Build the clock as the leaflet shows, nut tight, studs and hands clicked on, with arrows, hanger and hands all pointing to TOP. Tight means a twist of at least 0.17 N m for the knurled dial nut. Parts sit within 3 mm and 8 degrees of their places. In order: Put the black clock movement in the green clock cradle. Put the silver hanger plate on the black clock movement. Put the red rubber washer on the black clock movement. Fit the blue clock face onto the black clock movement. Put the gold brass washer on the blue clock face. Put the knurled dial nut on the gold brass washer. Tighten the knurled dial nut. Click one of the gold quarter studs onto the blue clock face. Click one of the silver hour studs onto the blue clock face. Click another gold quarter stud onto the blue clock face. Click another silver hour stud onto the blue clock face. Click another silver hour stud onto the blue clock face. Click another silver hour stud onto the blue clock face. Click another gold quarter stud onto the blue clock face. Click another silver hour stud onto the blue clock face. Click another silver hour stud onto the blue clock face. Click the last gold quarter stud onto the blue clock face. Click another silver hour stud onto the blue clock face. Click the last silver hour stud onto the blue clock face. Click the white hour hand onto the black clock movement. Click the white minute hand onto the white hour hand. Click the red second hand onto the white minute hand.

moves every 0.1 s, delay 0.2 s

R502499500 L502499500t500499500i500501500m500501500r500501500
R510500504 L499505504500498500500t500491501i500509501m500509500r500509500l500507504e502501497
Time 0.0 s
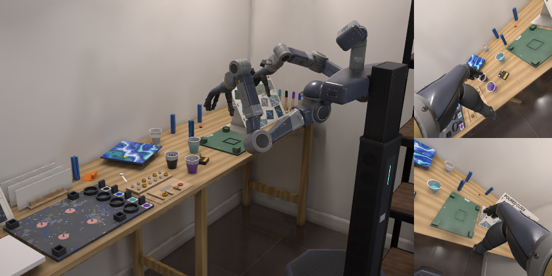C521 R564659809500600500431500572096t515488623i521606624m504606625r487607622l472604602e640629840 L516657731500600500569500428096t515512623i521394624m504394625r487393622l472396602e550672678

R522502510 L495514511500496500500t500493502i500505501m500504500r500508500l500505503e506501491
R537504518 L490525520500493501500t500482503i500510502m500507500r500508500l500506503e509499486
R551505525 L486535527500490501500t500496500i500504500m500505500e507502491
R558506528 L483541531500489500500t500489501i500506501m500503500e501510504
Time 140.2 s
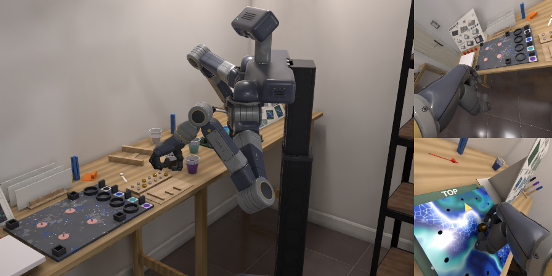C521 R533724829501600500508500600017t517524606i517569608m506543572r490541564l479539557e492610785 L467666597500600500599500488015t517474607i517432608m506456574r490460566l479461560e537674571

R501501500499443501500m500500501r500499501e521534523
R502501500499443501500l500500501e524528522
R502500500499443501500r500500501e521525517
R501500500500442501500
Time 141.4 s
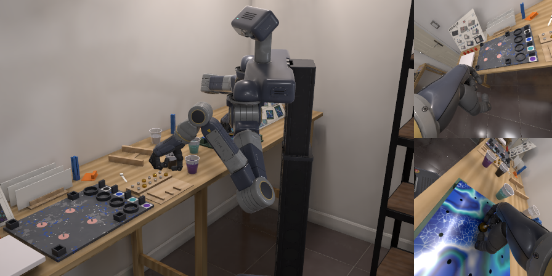C521 R531724829500600500434500425017t517524606i517569608m506543574r490540566l478539560e505645797 L467666597500600500599500488015t517474607i517432608m506456574r490460566l479461560e537674571

hold
Rt501505500i501495500
hold
Ri500495500
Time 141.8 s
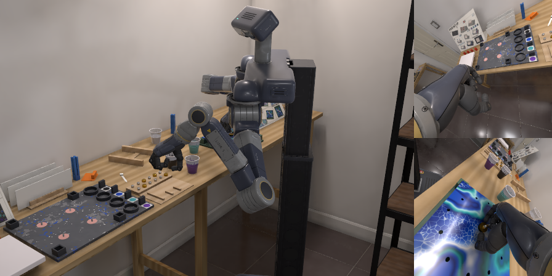C521 R532724829500600499435500424017t517525606i517569608m506543574r490540566l478539560e505646797 L467666597500600500599500488015t517474607i517432608m506456574r490460566l479461560e537674571

Rt500501500i500495500
Rt500498500i500499500
Rt500501498i501497498m500500499r500500499l501500499
Rt500505498i501495497m500500497r500500497l501500497
Rt500507497i501493496
R501499500500510500500t500505498m500500497r500500497l501500497
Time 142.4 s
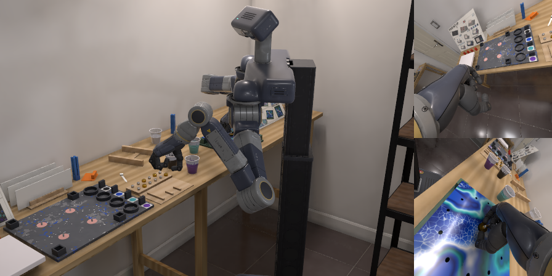C521 R531724829500600499435500424011t518527606i518563608m506543574r490540566l479539560e505646797 L467666597500600500599500488015t517474607i517432608m506456574r490460566l479461560e537674571

R501499500501533500500t500507498i501491497m500500497r500500497l500500498e501488504
R502499500501550500500m500500497r500500497l500500498
R502499500500555500500m500500497r500500497l500500498e497481502
R502500500500555500500
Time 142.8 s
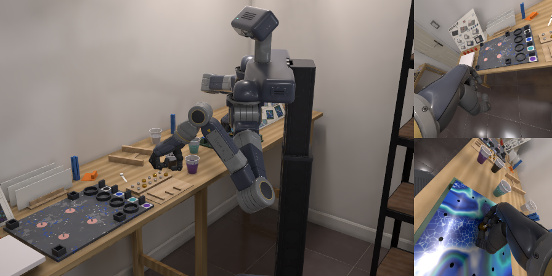C521 R532724829500600500419500441010t517529606i518563608m507543570r490540562l479539556e506644797 L467666597500600500599500488015t517474607i517432608m506456574r490460566l479461560e537674571

R502500500500555500500m500500497r500501497l500501498e490478496
R502500500500555500500
R502500500500555500500m500500497l500501498e484476489
R502500499500555500500m500501498r499501498
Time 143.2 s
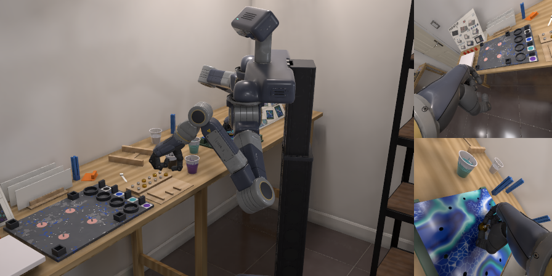C521 R532724829500600500403500522009t517529607i518563608m507544567r491540559l479540554e503635797 L467666597500600500599500488015t517474607i517432608m506456574r490460566l479461560e537674571

R502501499500555500500e466493469
R502501498499554499500m500501499r499501499l500501499e457503455
R501500499500554499500
R501500499501555499500
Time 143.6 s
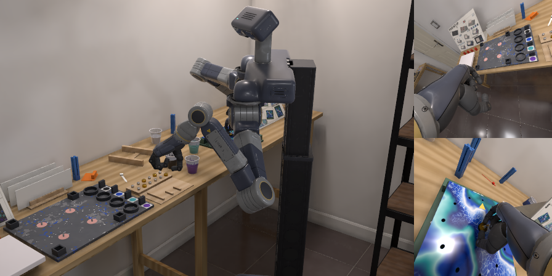C521 R532724829499600500453500588010t517529607i518563608m507544564r490542557l478541552e492627789 L467666597500600500599500488015t517474607i517432608m506456574r490460566l479461560e537674571

R501500499500555499500
R501500500500555499500
R501500500500555499500
R501500500500555500500e507487506
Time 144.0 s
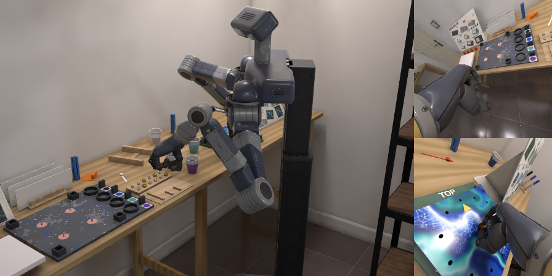C521 R533724828499600500536500593010t517529607i518563608m507545563r490542556l478542551e482618774 L467666597500600500599500488015t517474607i517432608m506456574r490460566l479461560e537674571

R501500500500555499500e500507503
R501500499499555499500e494525500
R500500500499555500500e495539503
R499500500499544501500e500534507
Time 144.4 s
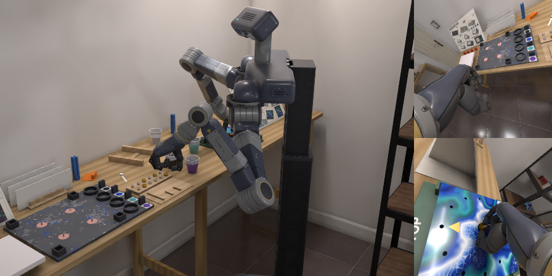C521 R533724828500600501594499534010t517529607i518563609m507545563r490542556l478542551e484613775 L467666597500600500599500488015t517474607i517432608m506456574r490460566l479461560e537674571

R500500500499522501500
hold
hold
hold
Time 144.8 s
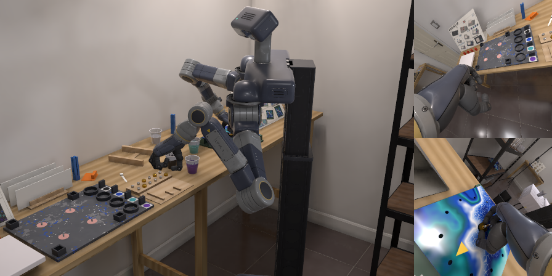C521 R532724828500600500596500473010t517529607i518563608m507545563r490542556l478542551e483625777 L467666597500600500599500488015t517474607i517432608m506456574r490460566l479461560e537674571

hold
R501500500500497500500t501505498i501493497r500501500
R501500500500492500500t500502499i500497499
R501500500500482500500t500499500i500501500r500499500
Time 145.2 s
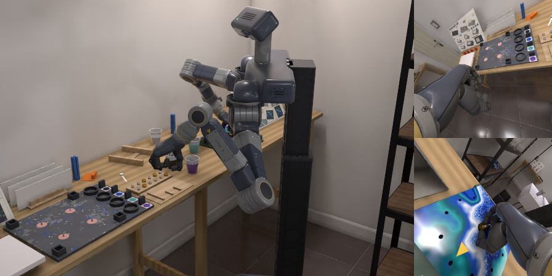C521 R532724828500600500596500473010t517529607i518563609m507545563r490542556l478542551e483625777 L467666597500600500599500488015t517474607i517432608m506456574r490460566l479461560e537674571

R502500500500470500500t499498500i500502500r500499500
R502500500500457500500t499496500i500503500
R502500500500449500500t499495501i500504500
R503499501501445500500t499495501i499505499m500499504r500499502l500499501
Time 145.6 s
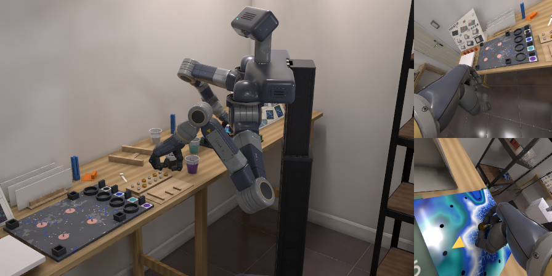C521 R532725828500600499600500501012t518528607i517565609m507545563r490542556l478542551e480623773 L467666597500600500599500488015t517474607i517432608m506456574r490460566l479461560e537674571

R503499502501444500500t500499499m500500506r500499506l501498505
R503499502500445500500t500501499i500501499m500500506r500499505l500499504
R501500502500446500500m500500506l500499503e531488537
R500500502501446501500m500499505r500500502l501498503e523507530
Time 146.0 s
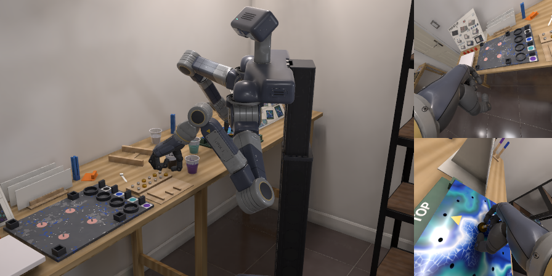C521 R533724828501600500568500573019t517523608i517570608m507544567r490540559l478540553e483613774 L467666596500600500599500488015t517474607i517432608m506456574r490460566l479461560e537674571

R499501501500445501500r500500502l501499503e506533517
R500501500500445501500m500500502r500500502e495556507
R500501499499445501500r500500502l500500502
R500500499499444501500r500500502
